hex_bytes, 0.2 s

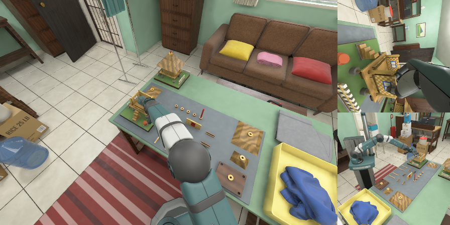R -139 646 539, 24 76 60, -88 -9 47, 1, tips 15 38 124, 21 54 125, 3 54 125. Base. Head 72 54. Camera 800, -1 82 58, 100 1 0

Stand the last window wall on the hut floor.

8157F781980781181FFFF800800800800800800800800800800800800800800
